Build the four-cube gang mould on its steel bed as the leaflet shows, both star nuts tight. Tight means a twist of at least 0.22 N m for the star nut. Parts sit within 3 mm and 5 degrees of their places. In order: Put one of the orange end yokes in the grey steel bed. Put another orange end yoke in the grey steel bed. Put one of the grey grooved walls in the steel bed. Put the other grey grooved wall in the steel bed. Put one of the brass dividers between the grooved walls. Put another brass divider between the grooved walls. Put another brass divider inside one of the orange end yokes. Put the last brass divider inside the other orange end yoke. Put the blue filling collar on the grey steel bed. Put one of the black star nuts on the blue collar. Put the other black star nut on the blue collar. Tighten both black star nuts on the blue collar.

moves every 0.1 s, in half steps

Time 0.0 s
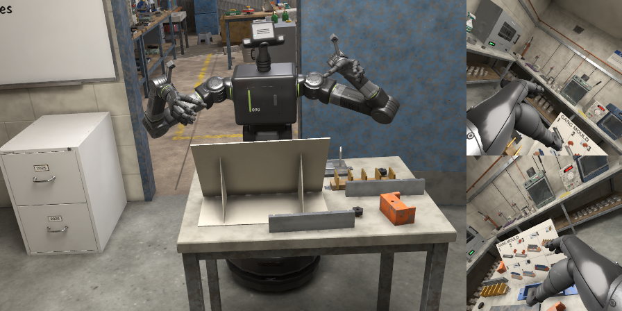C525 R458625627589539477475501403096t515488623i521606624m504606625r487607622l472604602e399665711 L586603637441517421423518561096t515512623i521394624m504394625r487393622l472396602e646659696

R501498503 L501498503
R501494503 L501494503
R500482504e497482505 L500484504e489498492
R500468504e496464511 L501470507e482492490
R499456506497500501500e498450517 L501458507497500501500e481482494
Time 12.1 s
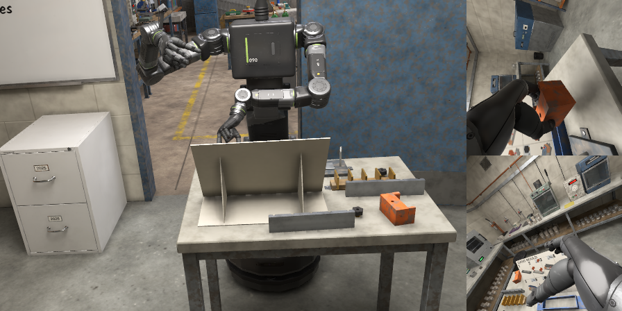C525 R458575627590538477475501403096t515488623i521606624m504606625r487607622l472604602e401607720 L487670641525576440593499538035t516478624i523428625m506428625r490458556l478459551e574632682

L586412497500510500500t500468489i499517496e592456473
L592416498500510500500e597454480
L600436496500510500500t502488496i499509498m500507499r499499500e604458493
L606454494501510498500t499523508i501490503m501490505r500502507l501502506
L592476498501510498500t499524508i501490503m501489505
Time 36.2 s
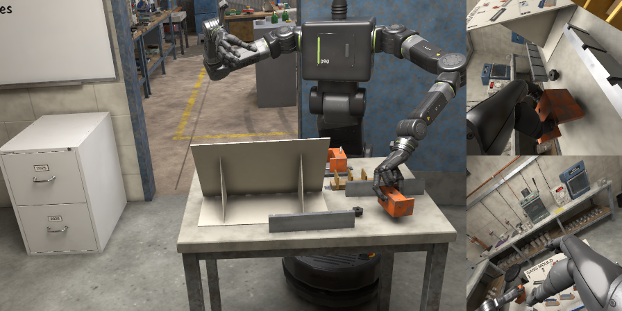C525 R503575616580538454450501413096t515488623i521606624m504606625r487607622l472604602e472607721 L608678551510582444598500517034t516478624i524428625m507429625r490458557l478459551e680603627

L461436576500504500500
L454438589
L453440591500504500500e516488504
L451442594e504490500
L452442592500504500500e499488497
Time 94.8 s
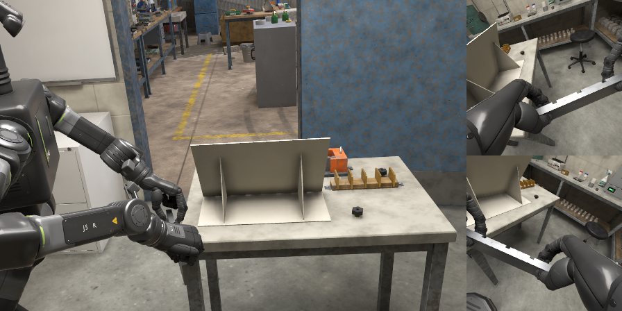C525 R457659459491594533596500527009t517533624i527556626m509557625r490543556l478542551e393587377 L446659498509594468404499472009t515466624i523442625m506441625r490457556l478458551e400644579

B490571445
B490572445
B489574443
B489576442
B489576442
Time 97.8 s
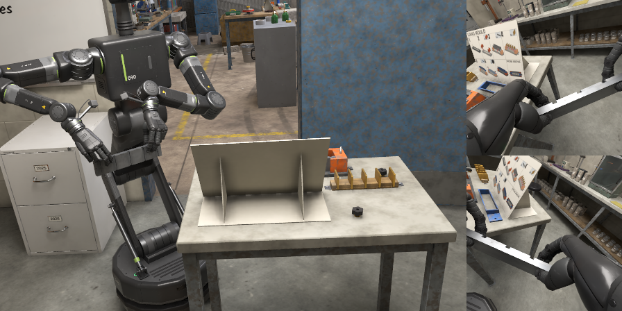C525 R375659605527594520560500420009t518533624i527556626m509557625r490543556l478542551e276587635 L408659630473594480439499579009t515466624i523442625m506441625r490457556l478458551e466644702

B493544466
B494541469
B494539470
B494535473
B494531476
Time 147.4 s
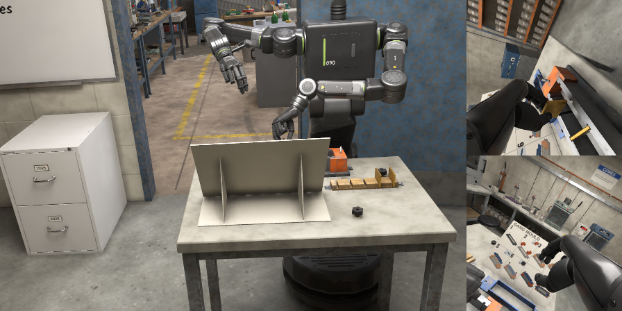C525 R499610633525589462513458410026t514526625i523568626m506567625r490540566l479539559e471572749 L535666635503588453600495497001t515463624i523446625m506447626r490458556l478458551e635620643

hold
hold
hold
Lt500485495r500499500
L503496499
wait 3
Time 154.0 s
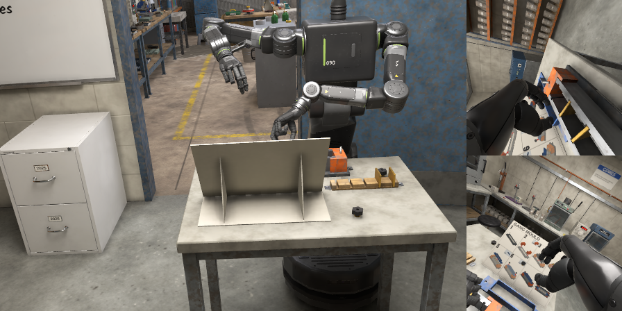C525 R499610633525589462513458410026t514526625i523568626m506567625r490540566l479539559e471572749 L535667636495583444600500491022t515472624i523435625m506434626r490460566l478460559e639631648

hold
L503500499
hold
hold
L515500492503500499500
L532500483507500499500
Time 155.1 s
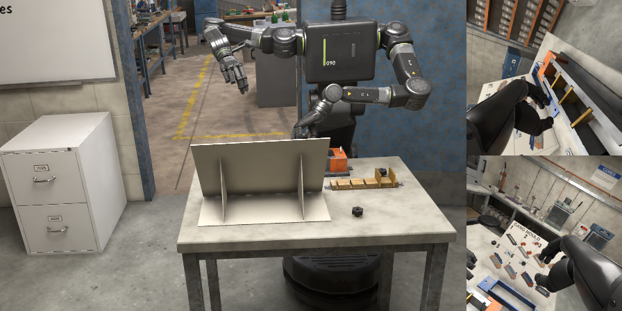C525 R499610633525589462513458410026t514526625i523568626m506567625r490540566l479539559e471572749 L555668626497590457600500492022t515472624i523435625m506434626r490460566l478460559e659628644

L604506447523496499500
L601506448523498499500
L604506447524498497500
L603504449523496499500
L604506447523496499500
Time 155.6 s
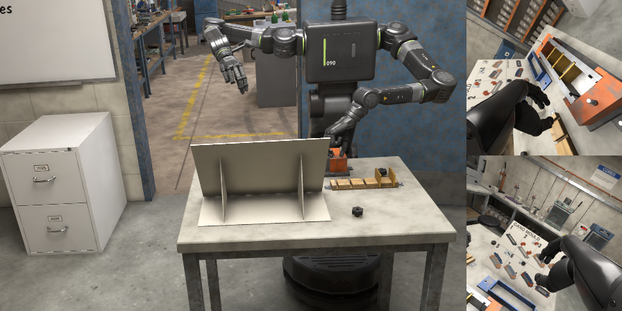C525 R499610633525589462513458410026t514526625i523568626m506567625r490540566l479539559e471572749 L582670614499597476600500495022t515472624i523435625m506434626r490460566l478460559e680622645

L606506448523496499500
L603506449522498498500
L599506452522498498500
L590506456521498500500
L568504467516498500500
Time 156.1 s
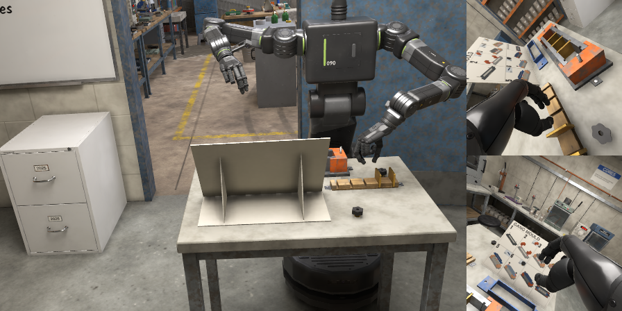C525 R499610632525589462513458410026t514526625i523568626m506567625r490540566l479539559e471572749 L607672602500600495600500497022t515472624i523435625m506434626r490460566l478460559e691620648

L546502477510498499500
L525500488
hold
hold
hold
hold
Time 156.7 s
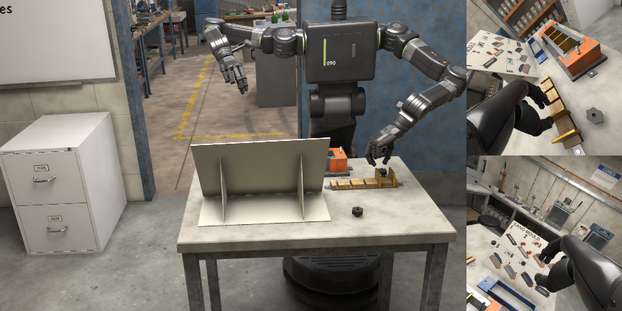C525 R499610632525589462513458410026t514526625i523568626m506567625r490540566l479539559e471572749 L613672599500600500600500498022t515472624i523435625m506434626r490460566l478460559e692619649

L502500501
L501500503
hold
hold
hold
L503510499e498498499
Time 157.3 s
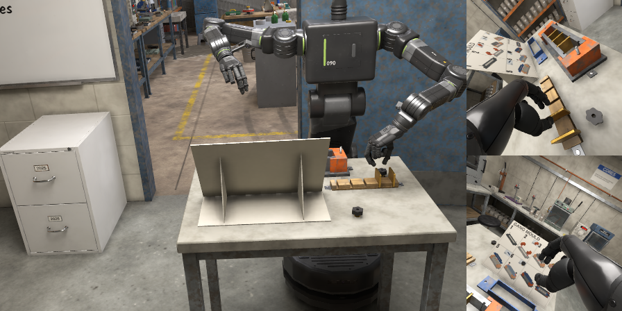C525 R499610632525589462513458410026t514526625i523568626m506567625r490540566l479539559e471572749 L613673599500600500600500498022t515472624i523435625m506434626r490460566l478460559e692620649

L504522500502500501500e496500498
L502534501e492512502
L502540501
L502534501
L503524499
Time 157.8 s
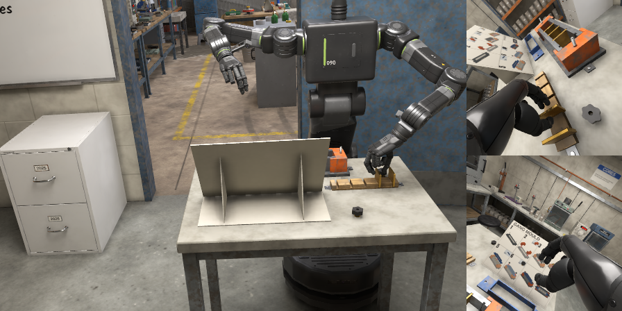C525 R499610632525589462513458410026t514526625i523568626m506567625r490540566l479539559e471572749 L613681599500600501600500498022t515472624i523435625m506434626r490460566l478460559e691622650

L503512499
hold
hold
Lt500498500i500503500m500503500
Lt500496500i500505500m500506500
Lt500496500i500505500
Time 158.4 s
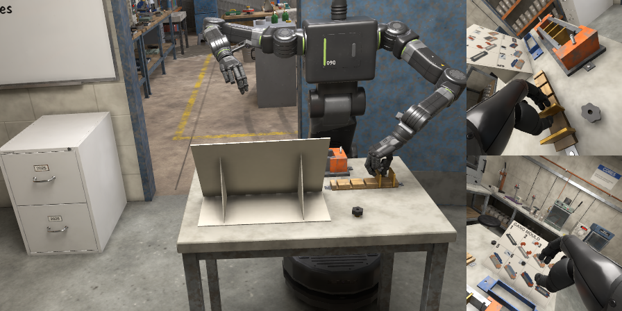C525 R499610632525589462513458410026t514526625i523568626m506567625r490540566l479539559e471572749 L613682599500600500600500498016t515469624i523439625m506438626r490460566l478460559e691623650

Lt500496500i500505500m500506500
Lt500496500i500505500m500506500
Lt500496500i500505500m500506500
Lt500496500i500505500m500506500
Lt500496500i500506500m500503499
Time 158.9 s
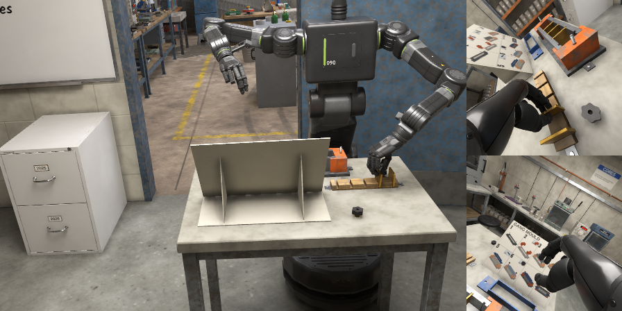C525 R499610632525589462513458410026t514526625i523568626m506567625r490540566l479539559e471572749 L613682599500600500600500498004t515465625i524446626m506446626r490460566l478460559e691623650

Lt500497499i500502499
L502500501t501491497i499503498m499504497r500500498l501500498
Lt501485494i498505497m499507496r500500497
Lt501484494i498506497r500500497l501500497
Li499508497m500508496r500500497
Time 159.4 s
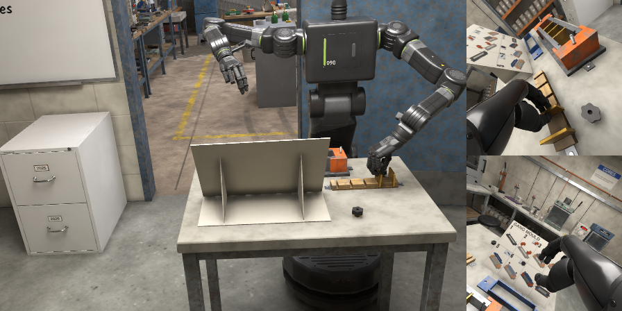C525 R499610632525589462513458410026t514526625i523568626m506567625r490540566l479539559e471572749 L613682599500600500600500498001t515463624i523446625m506446625r490460563l479460557e691623650

Li499508497r500500497l501500498
Lr500500497l500500498
Lr500500497l500500498
hold
Lr500499497l500499498
L502496501
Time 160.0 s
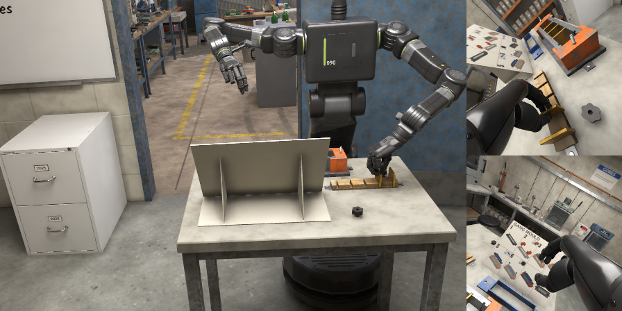C525 R499610632525589462513458410026t514526625i523568626m506567625r490540566l479539559e471572749 L613682599500600500600500498001t515463624i524446625m507446625r490460558l479460553e691623650

L502492501
L503484499t502485495r500499499l500499499
L503474499
L498462504
L490446510r499498499
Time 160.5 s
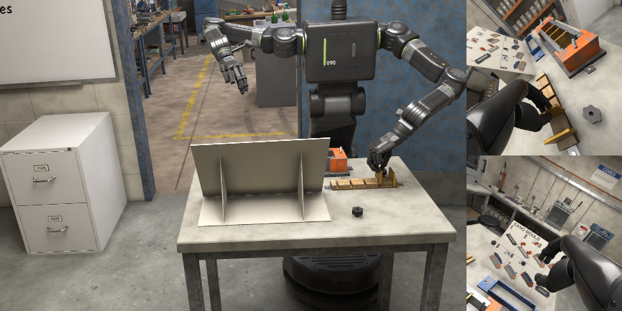C525 R499610632525589462513458410026t514526625i523568626m506567625r490540566l479539559e471572749 L613678599500600500600500498001t516463624i524446625m507446625r490458557l478459552e692621649

L480430521503500499500
L469418531
L459418541505500498500e498464483
L449430552505500498500e490468481
L440450560508500498500e478480481
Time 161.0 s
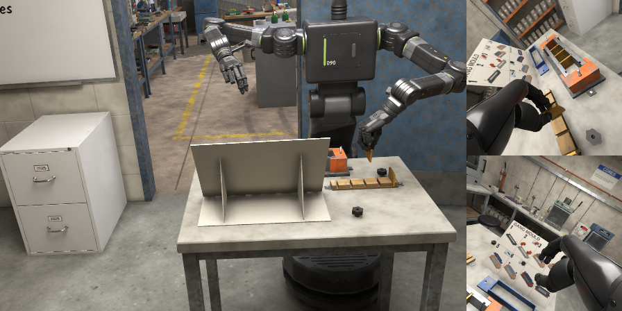C525 R499610632525589462513458410026t514526625i523568626m506567625r490540566l479539559e471572749 L604660608501600503600499499001t516463624i524446625m507446625r490457556l478458551e692614646

L430472569508500498500e468492483
L426488573510500499500e459500482
L424498577509500500500
L426502573507500499500
L434510567507500499500
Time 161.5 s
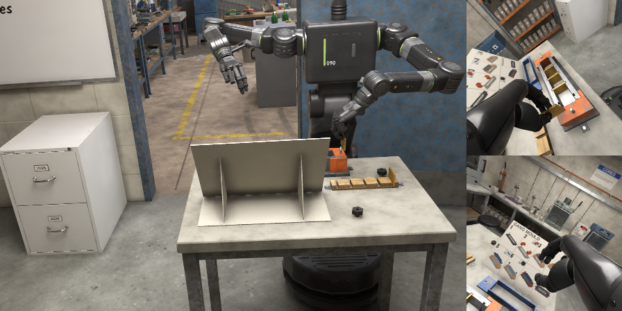C525 R499610632525589462513458410026t514526625i523568626m506567625r490540566l479539559e471572749 L585657626503599510600497498001t516463624i524446625m507446625r490457556l478458551e682614642

L448518554507500499500
L468526533
L483528518
L496522507
L502514501
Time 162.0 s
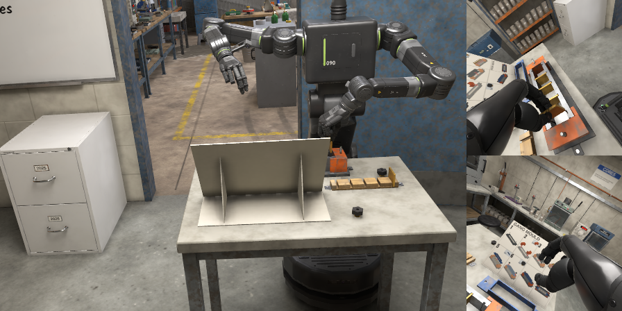C525 R499610632525589462513458410026t514526625i523568626m506567625r490540566l479539559e471572749 L577663635504599513600497498001t516463624i524446625m507446625r490457556l478458551e675618642

hold
hold
hold
L502500501
L502502501499502502500
L502506501
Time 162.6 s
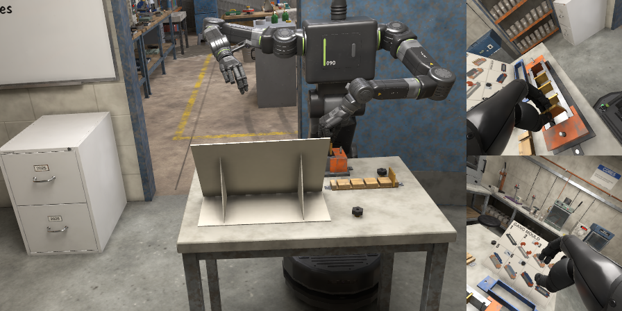C525 R499610633525589462513458410026t514526625i523568626m506567625r490540566l479539559e471572749 L577664635503599513600497498001t516463624i524446625m507446625r490457556l478458551e675619642

L502506501499500502500
L502508501499500502500
L502508501
L503506499497500501500
L503504499493500501500
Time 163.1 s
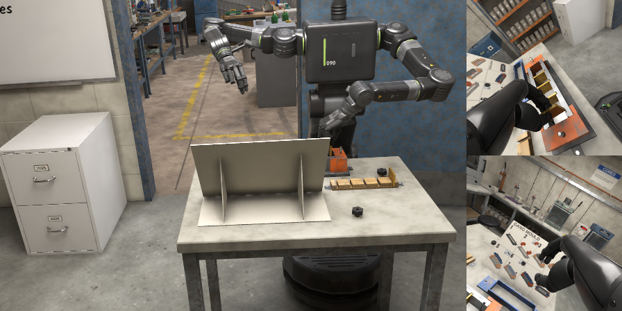C525 R499610633525589462513458410026t514526625i523568626m506567625r490540566l479539559e471572749 L577667635502599512600498498001t516463624i524446625m507446625r490457556l478458551e676621643

L503502504486500501500
L501504510481500501500
L503504511484500500500
L502504508488500500500
L502502505
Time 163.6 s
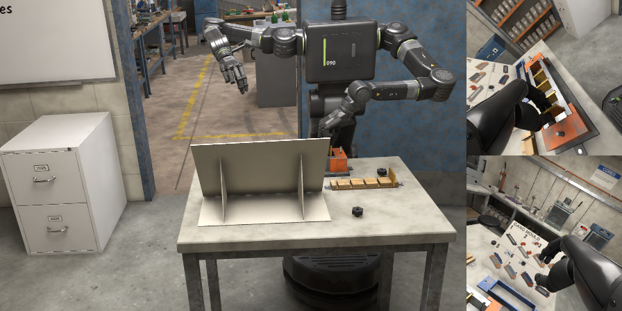C525 R499610633525589462513458410026t514526625i523568626m506567625r490540566l479539559e471572749 L577668636502600499600498498001t516463624i524446625m507446625r490457556l478458551e677621643

hold
hold
hold
L503502499
L503510499498500499500
L503520499498500495500
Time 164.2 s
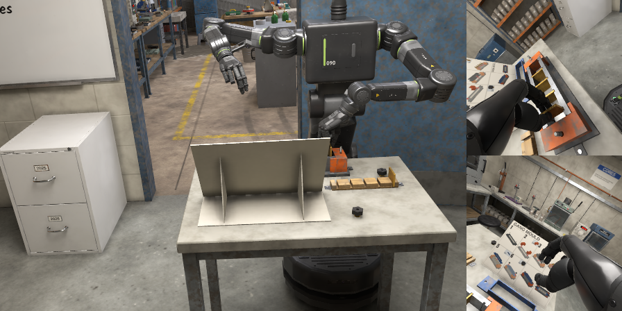C525 R499610633525589462513458410026t514526625i523568626m506567625r490540566l479539559e471572749 L577670636502600498600498498001t516463624i524446625m507446625r490457556l478458551e678622644

L500526500500500488500e479496493
L498528499500500479500
L496528498498500474500
L498526499498500474500m499507497l500500499
L500522500499500481500
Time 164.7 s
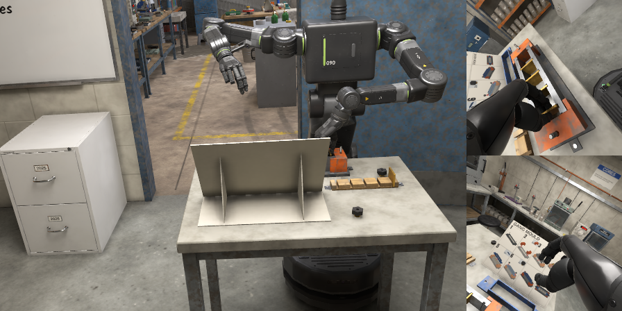C525 R499610633525589462513458410026t514526625i523568626m506567625r490540566l479539559e471572749 L577678636521598498598479498002t516463624i524446625m507446625r490457556l478458551e669620641

L502514501
L504508502
hold
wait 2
Lt502488496i498506498m499505498
Lt500496499i499502500m500502500
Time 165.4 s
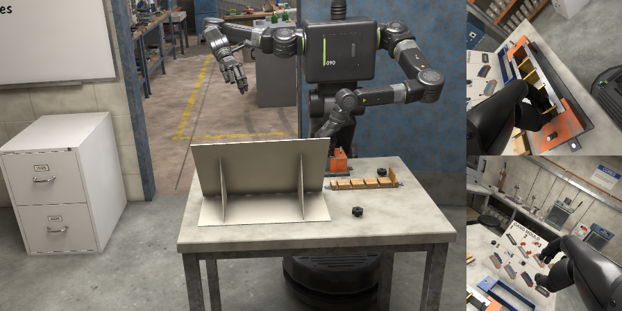C525 R499610633525589462513458410026t514526625i523568626m506567625r490540566l479539559e471572749 L576679636522597497597477498002t516463624i524446625m507446626r489457556l478458551e667621641

L503498499t500501500i500499500m500499500
hold
Lt500502499i500498499m500498499
Lt500503500i500498500m500498500
Lt500505500i500496500m500496500
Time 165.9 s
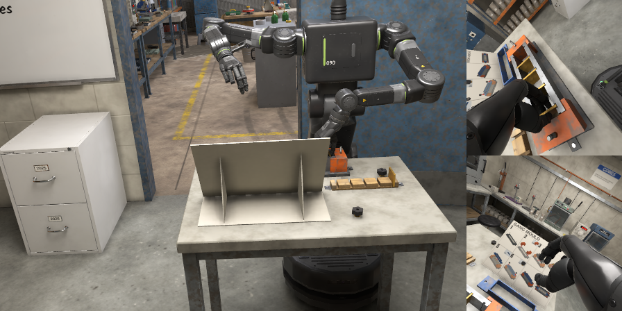C525 R499610633525589462513458410026t514526625i523568626m506567625r490540566l479539559e471572749 L577679636523597497597477498006t516464623i524443625m507443625r489457556l478458551e667621641

Lt500507501m500497500
Li500498500
Lt500508501
Lt500508502
L503498499t499509502
L502498501t499509502
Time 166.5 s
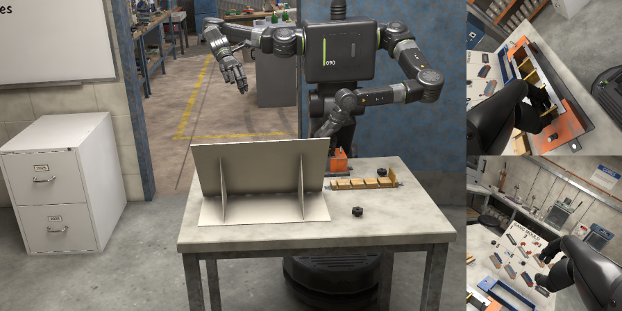C525 R499610633525589462513458410026t514526625i523568626m506567625r490540566l479539559e471572749 L576679636523597497597477498010t516466624i524440625m507440625r489457556l478458551e666621641

Lt499510502
L502498501
L503492499
L503484499t500513501i500497500m500496500r500501502l500501501
L504462500t499515501i500495500m500494500r501504504l501502505
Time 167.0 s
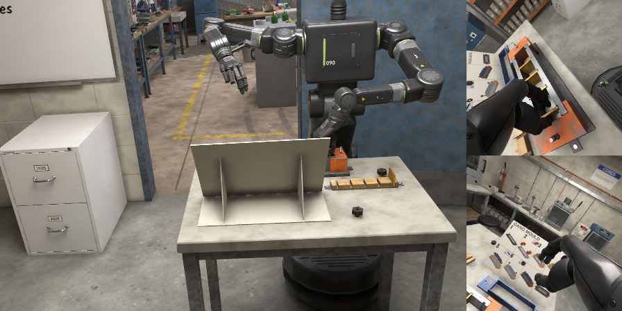C525 R499610633525589462513458410026t514526625i523568626m506567625r490540566l479539559e471572749 L576677636522597497597477498017t516470624i524439625m507438625r490458557l478459551e666620641

L504444500t499515501i500495500r500501505l501501504
L503442499t499507500r500501503l501502504
L500452500t500494500r500499504l501501504
L500472500t500491500m499500500l501500504
L500488500t500492500r500499503
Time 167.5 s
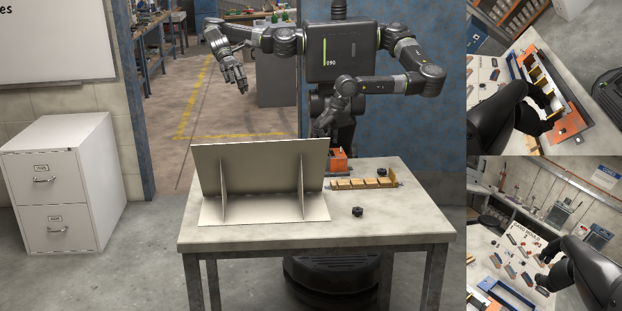C525 R499610633525589462513458410026t514526625i523568626m506567625r490540566l479539559e471572749 L576666636523597497597477498025t515474625i524435625m506435625r490459564l479461558e666615639

Lr500500502
Ll500500501
Lr500501501
Lr500501501 B501497500
B503490500
B505479501
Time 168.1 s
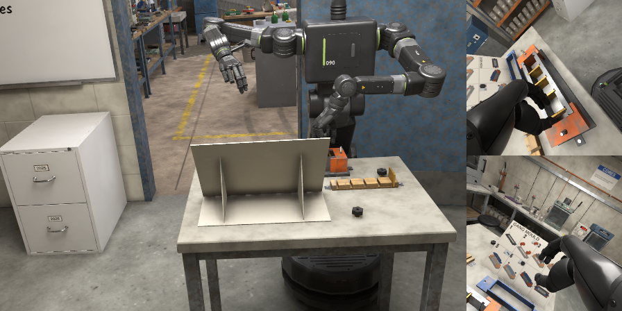C525 R497609632525589462513458410026t514526625i523568626m506567625r490540566l479539559e469572748 L574666636522597497597478498022t515472625i524435625m506435625r490460566l479461560e665615638

R495502497500500500500 B508468501
B510458501
B512451501
B513447502
B514447502
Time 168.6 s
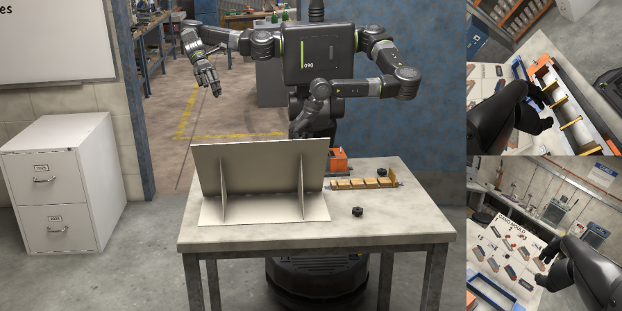C525 R473610626525589462514458410026t514526625i523568626m506567625r490540566l479539559e447572743 L550667630523597497597477498022t515472625i524435625m506435625r490460566l479461560e643615634

B514448502
B513451502
B511457502
B508465501
B506476500
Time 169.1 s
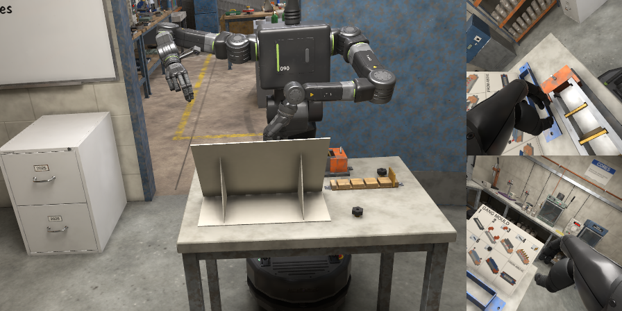C525 R450610620526589463514458410026t514526625i523568626m506567625r490540566l479539559e423572736 L528667625523597498597477499022t515472625i524435625m506435625r490460566l479461560e620615629

B503487500
hold
hold
hold
hold
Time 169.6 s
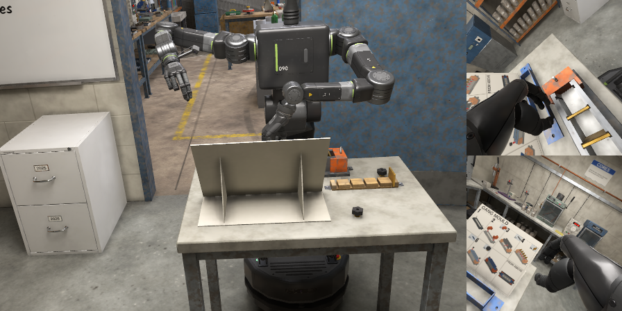C525 R450609620525589462514458410026t514526625i523568626m506567625r490540566l479539559e420572736 L527666625522597498597478499022t515472625i524435625m506435625r490460566l479461560e617615628

hold
R496500498
hold
hold
hold
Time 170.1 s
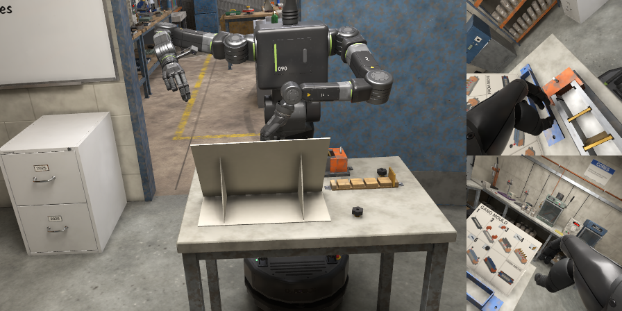C525 R449610620525589462514458410026t514526625i523568626m506567625r490540566l479539559e420572736 L526666625523597498597477499022t515472625i524435625m506435625r490460566l479461560e617615628

hold
L516500495
L537500491501500503500
L566502484500500504500
L592504477501500507500
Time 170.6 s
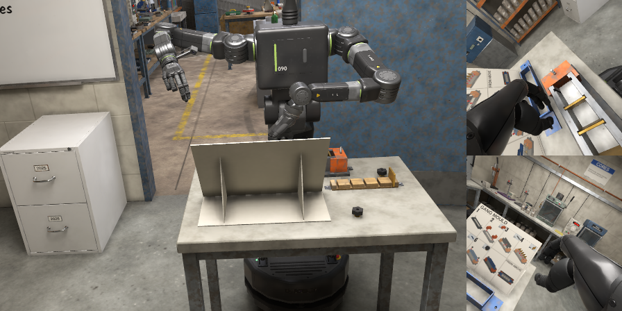C525 R449610620526589462514458410026t514526625i523568626m506567625r490540566l479539559e420572736 L535667622521598497598479499022t515472625i524435625m506435625r490460566l479461560e624615630

L608506473501500507500
L614506471501500507500
L615506469501500507500
L615506469502500508500
L616508472503502506500e587484554
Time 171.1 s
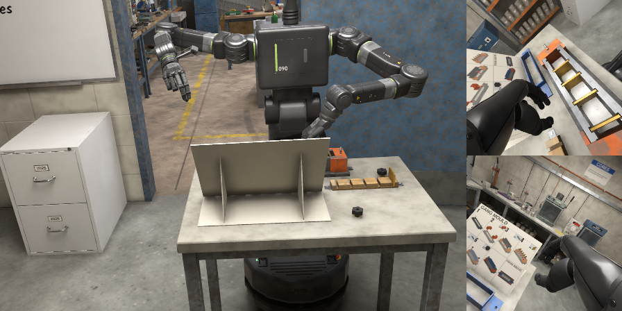C525 R449610620525589462514458410026t514526625i523568626m506567625r490540566l479539559e420572736 L564669615514599498599486499022t515472625i524435625m506435625r490460566l479461560e650615641

L617506470501500507500e578480554
L615506469501500507500
L617506470501500507500
L617506470501500507500
L617506470502500505500
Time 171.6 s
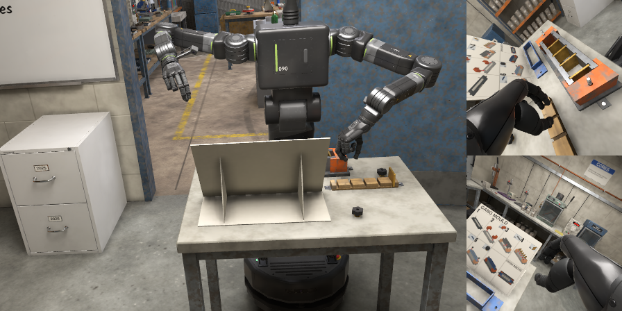C525 R450610620525589462514458410026t514526625i523568626m506567625r490540566l479539559e420572736 L593670607507600499600493499022t515472625i524435625m506435625r490460566l479461560e668611655

L615508469503500506500
L613506468501500507500
L609508471501500507500
L601506473502502505500e515490519
L577504480502502505500e509488509
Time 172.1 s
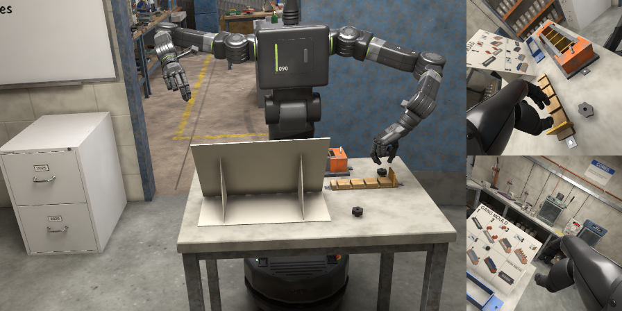C525 R450610620525589462514458410026t514526625i523568626m506567625r490540566l479539559e420572736 L620672600501600500600499498022t515472625i524435625m506435625r490460566l479461560e674609664

L552502485e504494505
L524502493
L508500498
hold
hold
hold
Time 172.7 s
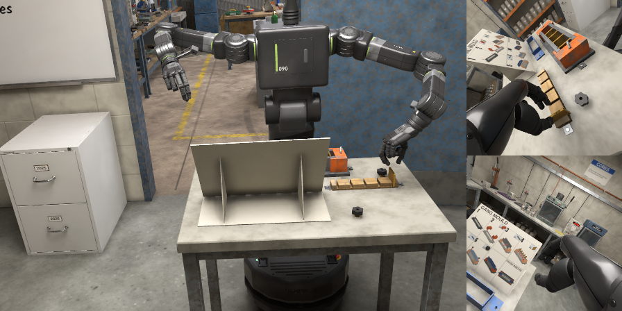C525 R450610620525589462514458410026t514526625i523568626m506567625r490540566l479539559e420572736 L625672599500600500600500498022t515472625i524435625m506435625r490460566l479461560e675608665

hold
L499500497
hold
L498500499
hold
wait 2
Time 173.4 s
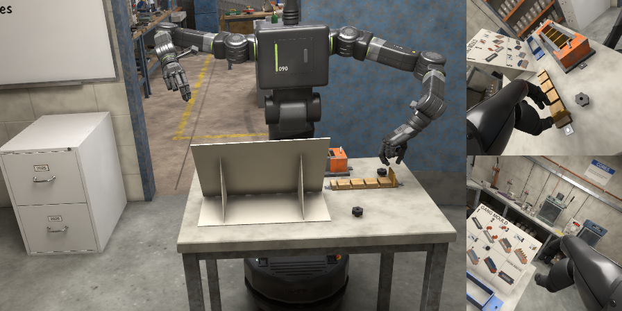C525 R450610620525589462514458410026t514526625i523568626m506567625r490540566l479539559e420572736 L624673599500600500600500498022t515472625i524435625m506435625r490460566l479461560e675608664

L503510499
L504524500
L504536500
L503540499
L502536501
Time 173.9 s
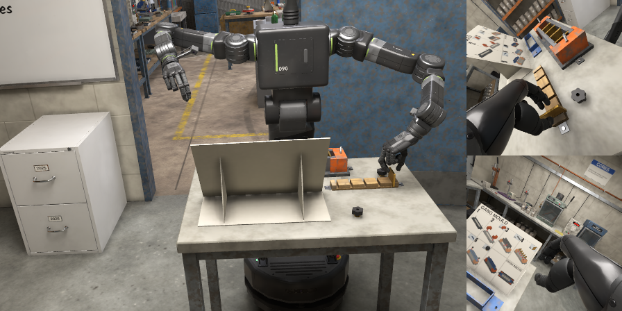C525 R450610620525589462514458410026t514526625i523568626m506567625r490540566l479539559e420572736 L625680599500600500600500498022t515472625i524435625m506435625r490460566l479461560e674611664

L500524500
L500512500498498499500
L500504500
hold
Lt500496500i500503500m500503500
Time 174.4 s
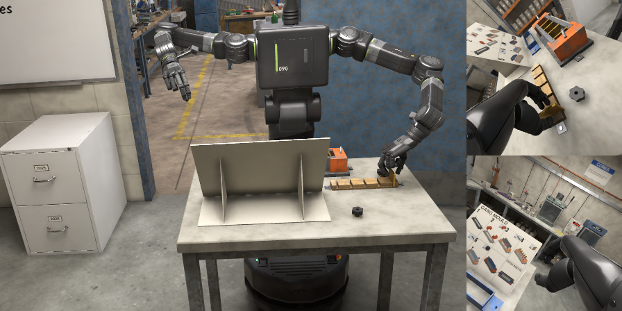C525 R450610620525589462514458410026t514526625i523568626m506567625r490540566l479539559e420572736 L625683599500600500600500499022t515472625i524435625m506435625r490460566l479461560e673612664

Lt500493500i500505500m500505500
Li500505500m500505500
Lt500494500i500505500m500505500
Lt500494500i500505500m500505500
Lt500494500i500505500m500505500
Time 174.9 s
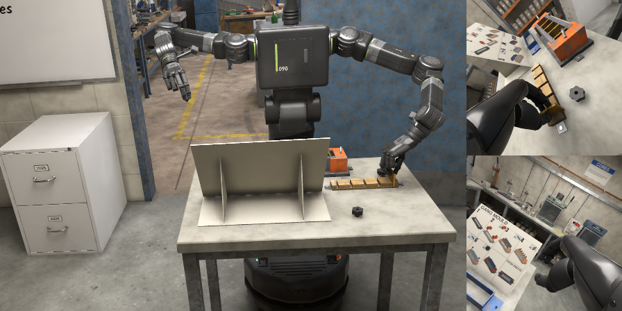C525 R450610620525589462514458410026t514526625i523568626m506567625r490540566l479539559e420572736 L625683599500600500600500499005t515462625i524443626m506443626r490460566l479461560e673612664

Lt500494500i500506500m500506500
Lt500495498i499502499m500502499
Lt501489496i499504498m500504497r500500499l500500499
Lt502482493i498506497m500506496r500500497l500500497
Lt502482493i498508497m500508496l501500497
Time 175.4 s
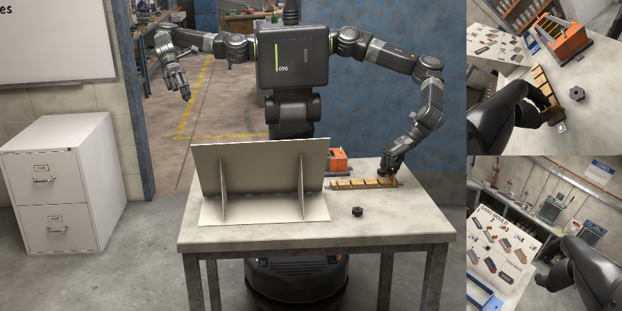C525 R450610620525589462514458410026t514526625i523568626m506567625r490540566l479539559e420572736 L625683599500600500600500499001t515460625i524444626m507444625r490460564l479461558e673612664

Lr500500497
Lm499508496r500500497l501499498
Ll501500498
Lr500500497l500500498
hold
L501496498r500499497l500500498
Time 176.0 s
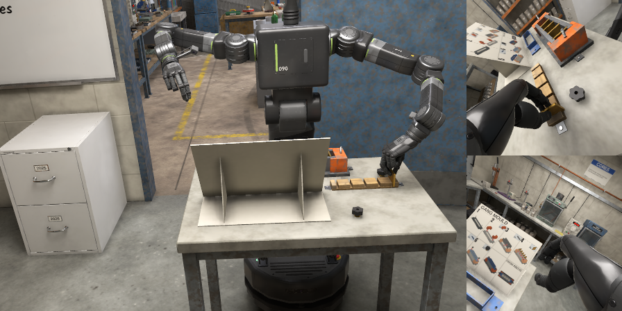C525 R450610620525589462514458410026t514526625i523568626m506567625r490540566l479539559e420572736 L625683599500600500600500499001t515460625i524444626m506444625r490460559l479460554e673612664

L501492498
L500482500r500499498l500499498
L499472502
L491460504
L475448509502500501500r499499499l500499499
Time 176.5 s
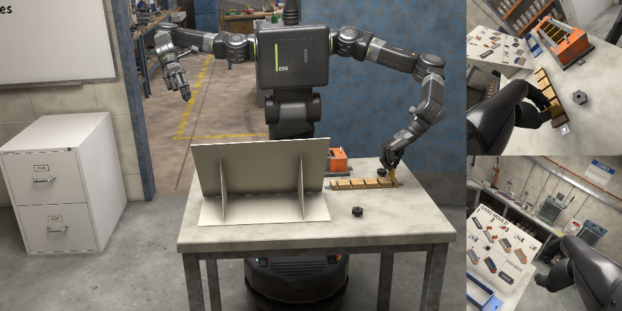C525 R450610620525589462514458410026t514526625i523568626m506567625r490540566l479539559e420572736 L624676599500600500600500499001t515460625i524444626m506444625r490459557l479459552e674611665

L453440515
L430434523504500500500e502478492
L414434528e497478485
L406436531504500500500
L402446533504500500500
